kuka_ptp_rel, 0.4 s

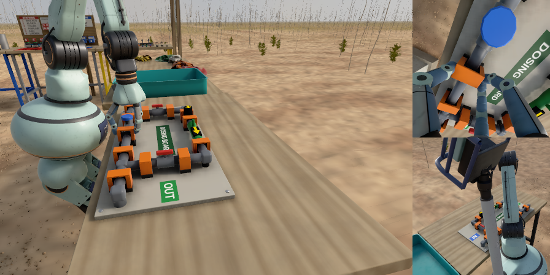R joints 52 15 133 16 27 -66, 196 -279 887, 1 -1 -100, 100 1 1, 29, tips 0 -56 146, 5 4 146, -4 4 146. Torso joints 251. Base. Camera 265 -1022 1197, 20 88 -43, 98 -22 -1

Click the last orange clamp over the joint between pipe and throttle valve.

PTP_REL {A1 -0.33, A2 4.36, A3 -0.01, A4 3.59, A5 -3.97, A6 -3.48}
GRIP(45.3)
